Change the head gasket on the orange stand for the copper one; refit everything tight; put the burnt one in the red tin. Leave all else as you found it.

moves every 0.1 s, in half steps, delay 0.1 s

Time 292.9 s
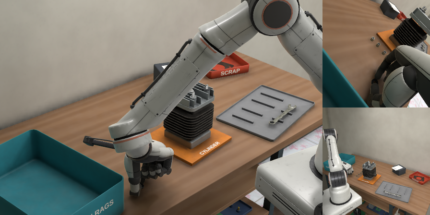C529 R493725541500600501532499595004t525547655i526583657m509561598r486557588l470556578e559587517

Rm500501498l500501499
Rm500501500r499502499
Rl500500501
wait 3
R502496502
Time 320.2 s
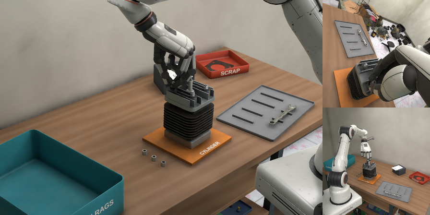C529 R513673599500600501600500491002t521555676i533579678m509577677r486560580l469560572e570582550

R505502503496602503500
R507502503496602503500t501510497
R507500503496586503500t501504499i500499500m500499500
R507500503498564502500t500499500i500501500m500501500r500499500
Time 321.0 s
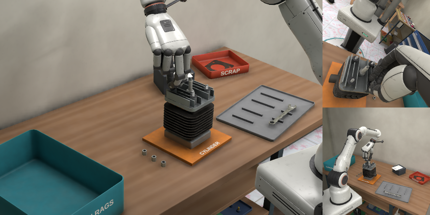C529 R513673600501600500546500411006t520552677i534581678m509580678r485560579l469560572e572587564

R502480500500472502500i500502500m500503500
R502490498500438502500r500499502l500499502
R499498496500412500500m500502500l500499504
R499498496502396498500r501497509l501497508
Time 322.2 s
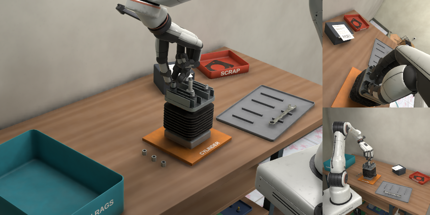C529 R513670599500600499558501581013t521549677i534584678m509584678r486556592l470555584e589568537

R506498497502398502500
R506498497502398502500r500501501
R504498497502404502500
R506500497501414504500
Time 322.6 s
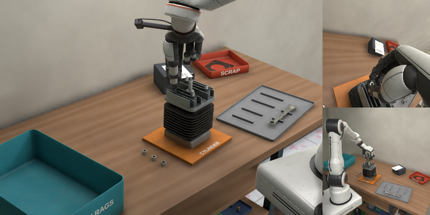C529 R514670599501600499495501600013t521549677i534584678m509584678r486557593l469555585e604563532

R506502499501428504500t500504500i500497501m500495500
R504510501503456504500t500506500i500496501m500494500
R502518502501478504500i500495500m500494500
Rt500505500i500493500m500494500
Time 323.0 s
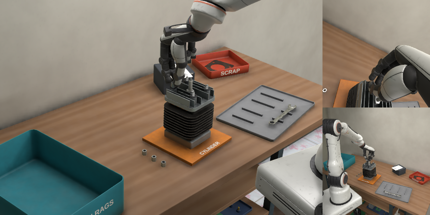C529 R514673599501600500452500588005t521553677i534581679m509579678r486557594l470555585e615562528

R502504500500498502500t500502499i500497499m500499499
Rt501507497i499497498m500498498r499500498l501501499
Rt501511496i499496498m499496497r499500496l501501496
Rt502512496i499495498m499495497r500500496
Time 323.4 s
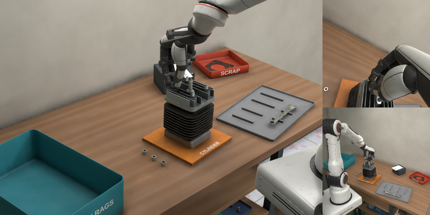C529 R514673599500600500451500587003t521554676i534579678m509578678r486557593l470556584e616562528

Rr500500496l501501496
R502498502500516500500r500500496l501501496
R500498502500538500500m500496499r500500496
R500500500500562500500t501511497r500501496l500501497
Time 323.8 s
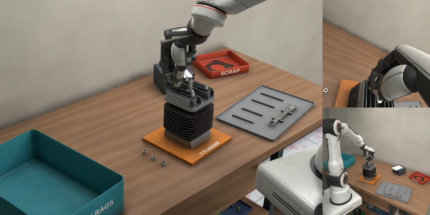C529 R514673599500600500463500593001t522555676i534578678m508576677r486557587l470557578e614562529

R500500500500584500500r500501496l500501497
R498500502500596498500
R498500502498600498500i498495498r500501496l500501497
R498500502498602498500
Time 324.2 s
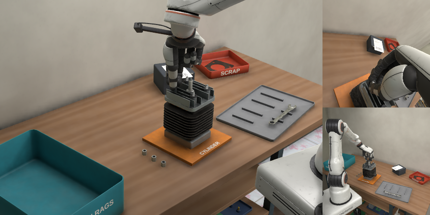C529 R514673599499600500529500596001t522555677i534578678m508576677r486558583l469558575e598565534

R500502502499604496500
R501502504497606496500m500498499r499502498l500501498
R503502504498608498500
R503502504498606498500
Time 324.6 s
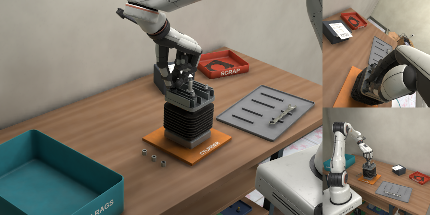C529 R513673599499600501583500556001t521555677i533578678m508576677r486560580l469559573e582572540

R503502504498606498500
R505502503496608501500
R505502503498606502500
R507502503498604500500
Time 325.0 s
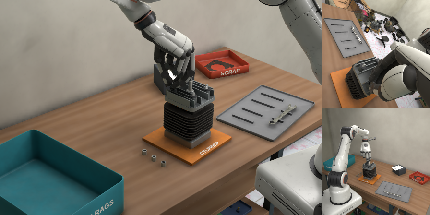C529 R513673600500600501596500470001t521555677i533578678m508576677r486560579l469560572e568585555

R507502503496604501500
R507502503496596503500t500507498i500498499m500498499
R507500503498576502500t500501500i500499500m500499500
R506498501498550502500t500499500i500501500m500501500
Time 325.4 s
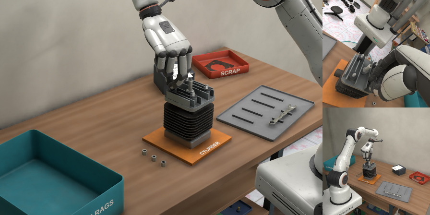C529 R513673600501600501560500420001t521555677i534578677m508577677r486560579l469560572e569588562

R506496501498522502500t500498500i500502500m500502500
R504490501t501498500i500503500m500502500
R504480499t501498500i500503500m500503500
R504476499500486502500t501497500i500504500m500503500
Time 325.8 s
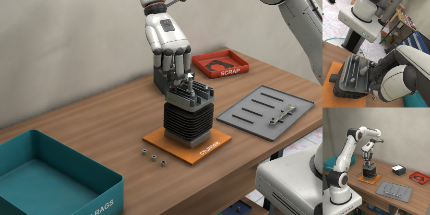C529 R513672600501600500547500412006t521552677i534581678m508580678r486560579l469560572e572587564

R502484498500452500500t500497500i500502500
R499496496500422500500m500503500r500500504l501498505
R499500496500402500500r500498505l500498504
R501498496502394498500i500501500r500497510l501497508
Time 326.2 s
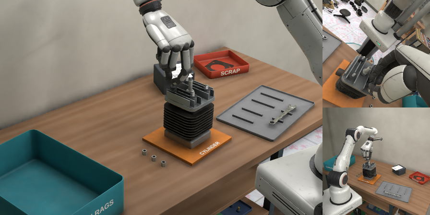C529 R513670600499600500578501438012t521549677i534583678m508583678r486560582l469559574e570587561

R501498494504390497500r500499506l500500505
R501498494504390497500r500500505l500501504
R503496495502392498500r500500503l500500502
R504496497502390498500r500500503l501500502
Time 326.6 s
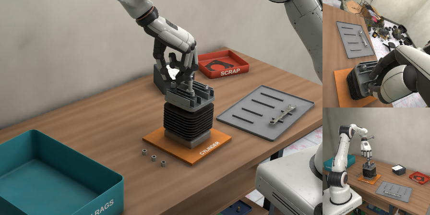C529 R513670600500600499597501525013t521549677i534584678m508583677r486558590l469558581e574578546

R504498497502392500500m501501501r500500503
R503500495502392502500r500500502l501499502
R503498495502394502500r500499502
R503498495502396502500
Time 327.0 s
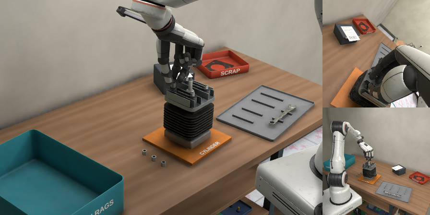C529 R514670599500600499557501582013t521549677i534584678m509584678r486558593l469557583e587569538

R506498497502398502500l501499501
R506500497502402502500
R506498497503410504500
R504500499501420504500t500502500m500498500
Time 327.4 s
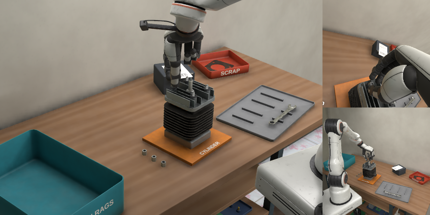C529 R514670599502600499486501599013t521549677i534584678m509584678r486557594l470556584e607563531

R504508501501442504500t500506500i500496501m500494500
R504518501501470504500
R502516500501488504500t500505500i500495500m500494500
R502506500t500500499i500493500m500494500
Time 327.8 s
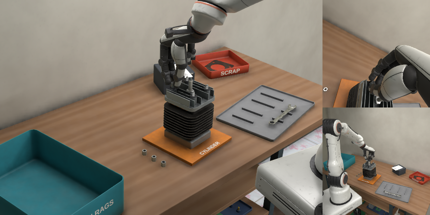C529 R514673599501600500452501587005t521553677i534581679m509579678r486557594l470556584e615562528

Rt501505498i499497499m500498499r500500499
Rt501509497i499497498m499498498r500501496l500500497
R502500500500502500500t501512497i499497498m499497497r500500496l501500496
R502500500500518500500i499496498r500500496
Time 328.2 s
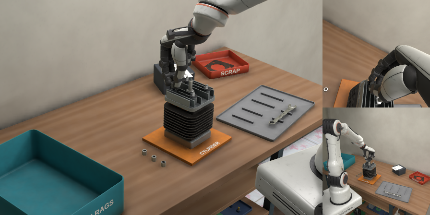C529 R514674599500600500452500587002t521555676i534579678m509577678r486557591l470556582e615562528

R500500500500540500500m500496498r500500496l501501496
R500500500500566500500t501511497i498494498r500500496
R498500500500586498500r500501496l501501497
R498500500500596498500r500501496l500501497
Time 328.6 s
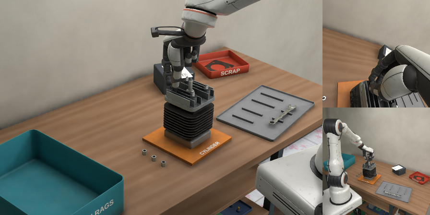C529 R514673599499600500494500600001t521555677i534579678m509577677r486557586l470557578e607563531

R498502502500600498500r500501496l500501497
R500502502498600498500
R500502502498604498500t501511496i499495498r499501496l500501497
R501502504498604498500
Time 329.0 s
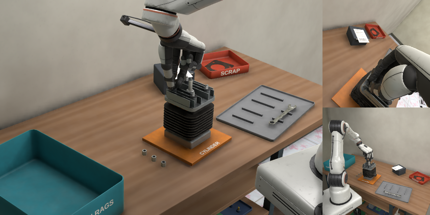C529 R513673599499600501565500576001t521555677i534579678m509576677r486558582l470558574e587569537

R501502504498606498500
R503502504498608498500r500502499l500501499
R503502504496604499500
R505504505496606501500
